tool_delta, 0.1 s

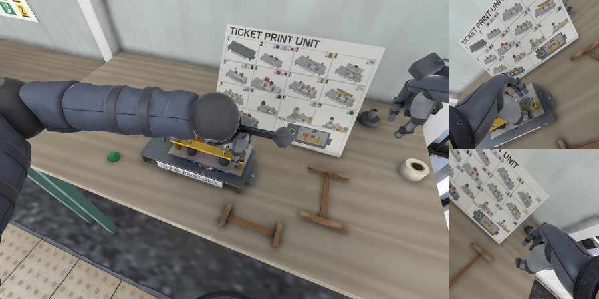R 358 321 331, 0 100 0, 18 0 98, 19, tips 15 23 125, 15 71 126, 6 43 74, -10 41 66, -21 39 60. L 33 409 330, 0 100 0, -33 0 -94, 37, tips 15 -20 125, 24 -73 125, 6 -73 125, -10 -40 66, -21 -39 59. Base. Head 0 50. Camera 1373, -1 77 64, 100 1 0

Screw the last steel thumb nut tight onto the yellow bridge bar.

R500500500500500500499t501500500i500500500m500500500r500501500l500500500 L487482499500500499490t500500500i500500500m500500500r500500500l500500500 B500500500
